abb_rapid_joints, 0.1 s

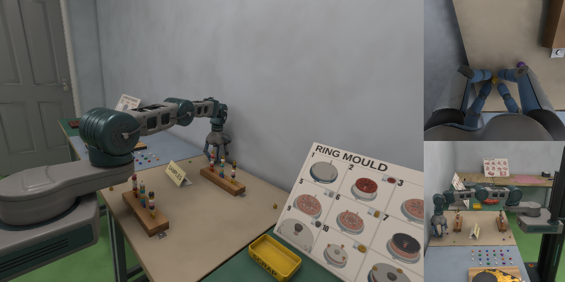R joints -1 -15 78 24 1 76 -114, 765 161 19, 4 1 -100, -64 77 -2, 26, tips 0 -22 157, 22 0 158, 0 23 158, -22 0 158. Torso joints 572. Base. Camera 80 -560 442, 64 71 -31, 76 -65 7
MoveAbsJ [-1.5,-14.9,77.6,24.4,0.7,75.8,-114.4], vmax, fine, tool0;
g_MoveTo 26.1;
Set_thumb [0.0,-22.3,157.4];
Set_index [22.4,0.0,157.6];
Set_middle [0.0,22.8,157.7];
Set_ring [-21.6,0.0,157.9];
Set_torso [571.6];
Set_base [0.0,0.0,0.0];

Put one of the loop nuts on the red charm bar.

g_MoveTo 16.6;
Set_thumb [0.0,-17.3,157.4];
Set_index [17.4,0.0,157.6];
Set_middle [0.0,16.8,157.7];
Set_ring [-15.6,0.0,157.9];
Set_base [0.0,0.1,0.0];
